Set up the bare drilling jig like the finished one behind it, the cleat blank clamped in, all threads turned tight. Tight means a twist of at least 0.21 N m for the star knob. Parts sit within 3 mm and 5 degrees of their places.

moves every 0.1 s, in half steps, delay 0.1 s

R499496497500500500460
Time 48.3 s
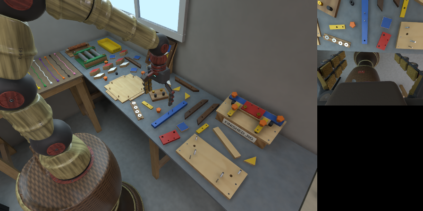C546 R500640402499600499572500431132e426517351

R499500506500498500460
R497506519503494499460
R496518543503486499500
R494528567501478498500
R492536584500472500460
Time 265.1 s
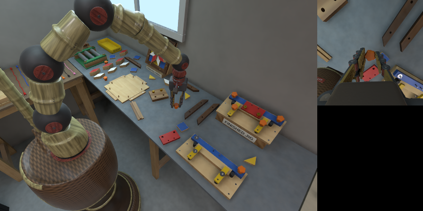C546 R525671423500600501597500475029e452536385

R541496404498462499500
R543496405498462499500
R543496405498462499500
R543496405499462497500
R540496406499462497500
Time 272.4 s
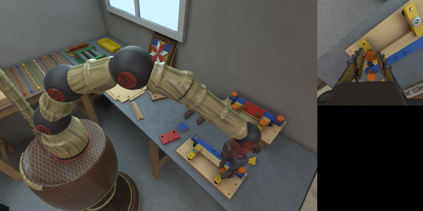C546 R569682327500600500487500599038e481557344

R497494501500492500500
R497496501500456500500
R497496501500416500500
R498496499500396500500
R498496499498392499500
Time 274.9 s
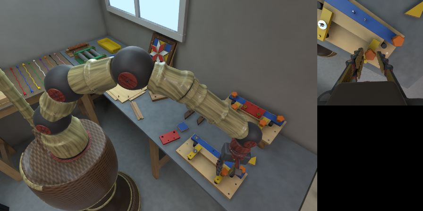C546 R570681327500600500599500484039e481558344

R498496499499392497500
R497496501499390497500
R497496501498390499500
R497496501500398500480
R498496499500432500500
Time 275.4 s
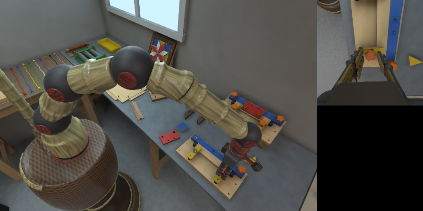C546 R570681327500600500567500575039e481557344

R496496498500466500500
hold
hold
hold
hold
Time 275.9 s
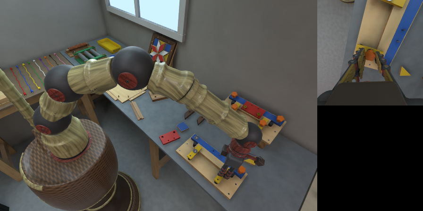C546 R570681328500600500547500588030e481558343

hold
hold
R496496498500544500500
R496496498500590500500
R496496498500610500500
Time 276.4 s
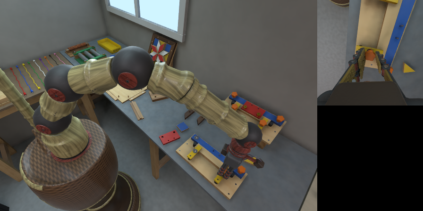C546 R570681328500600500565500576029e481558343

R496496498500610500500
R496496498502610501500
R496496498502612501500
R496496498502612501500
R496496498500612500500
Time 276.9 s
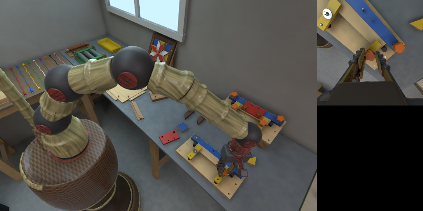C546 R570681328500600500599500486029e481558343

R495496497500612500500
R495496497502612501500
R495496497502612501500
R495496497502612501500
R495496497503610499500
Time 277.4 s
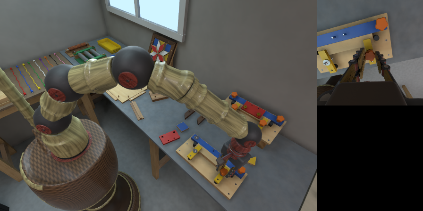C546 R570681328500600500541500409029e481558344

R495496497503610499500
R495496497503612499500
R494496499502612501500
R494496499503612499500
R494496499503612499500
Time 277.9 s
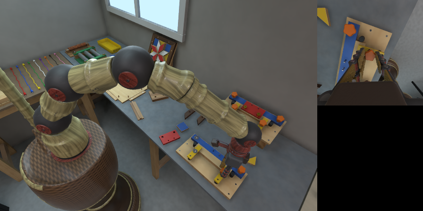C546 R570681327500600499445499417029e481558344

R494496499503612499500
R496496500503612499500
R496496500503612499500
R496496500503612499500
R496496500501612498500
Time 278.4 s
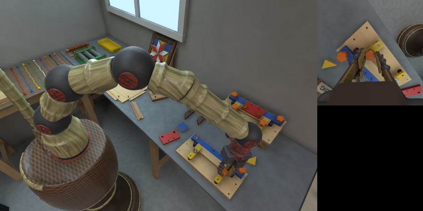C546 R570682327500600500400500503029e481558344

R496496500500610500500
R496496500500610500500
R496496498501612498500
R496496498503610499500
R496496498502602501510
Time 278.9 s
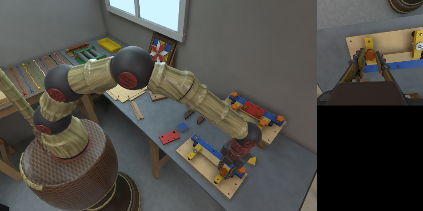C546 R570682327500600500441500581029e481558344

R496496498500566500500
R496496498500526500500
hold
hold
hold
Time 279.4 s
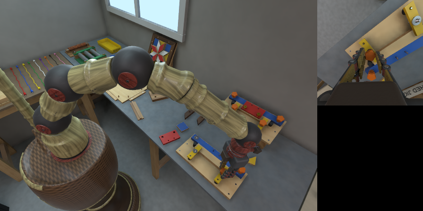C546 R570682327500600500487500599033e481558343

hold
hold
R496496503500492500500
R497496501500454500500
R497496501500416500500
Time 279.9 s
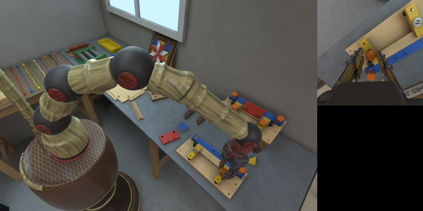C546 R570682327500600500481500598039e481558343

R498496499500396500500
R497496501498392499500
R496496500498390499500
R496496500500392500500
R498494499500392500500
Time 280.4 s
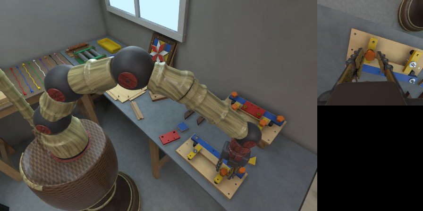C546 R570682327500600500409500540039e481558344

R498496499500392500500
R497496501498390499500
R496496500498390499500
R496494500500392500500
R496496500500392500500
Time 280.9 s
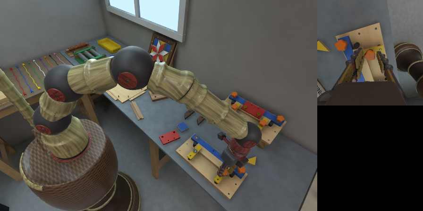C546 R570682327500600500417500445039e481558344

R498496499500392500500
R498496499498392499500
R498496499498392499500
R497496501500392500500
R497496501500392500500
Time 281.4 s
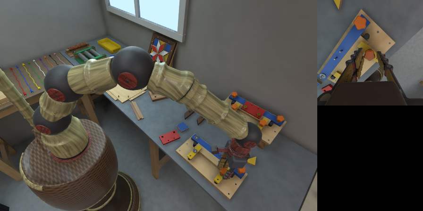C546 R570682327500600500501500400039e481558343

R497496501498390499500
R496498500498390499500
R497496501498392499500
R498496499500392500500
R497496501500392500500
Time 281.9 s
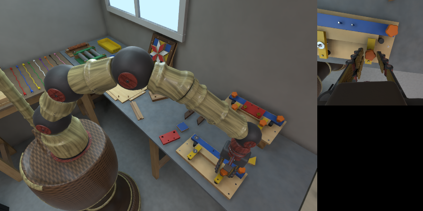C546 R570682327500600500585500447039e481558344

R496496500500392500500
R496496500498392499500
R498496499499390497500
R497496501500390500500
R496496500500392500500
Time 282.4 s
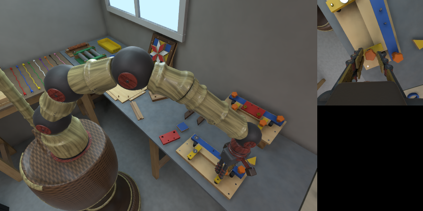C546 R570682327500600500590500543039e481558343

R497496501498398499480
R498496499498430499500
R497494501500466500500
hold
hold
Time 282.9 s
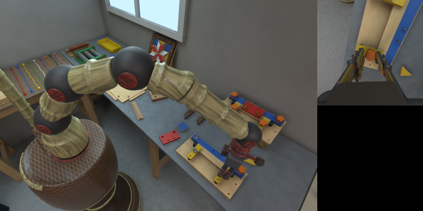C546 R570681327500600500547500588032e481558344

R496496498
hold
hold
hold
R496496498501544498500
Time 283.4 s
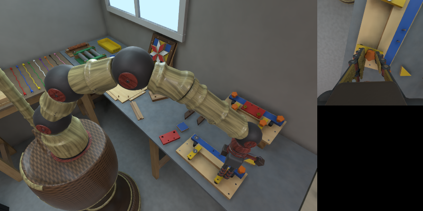C546 R570681328500600500547500588029e481558343

R496496498501590498500
R496496498500610500500
R496496498500610500500
R496496498501610498500
R496496498503612499500
